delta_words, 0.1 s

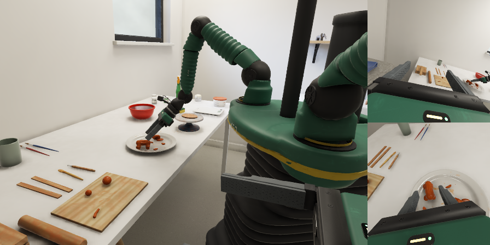R -163 421 1071, -67 73 -9, -14 0 99, 62. L 40 173 209, -90 7 43, 43 -7 90, 110. Base. Camera 496, 1 31 95, 100 -2 0

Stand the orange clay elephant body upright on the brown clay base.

R left 8 down 7 near 2 cw 1 close 11 L right 0 B500500500
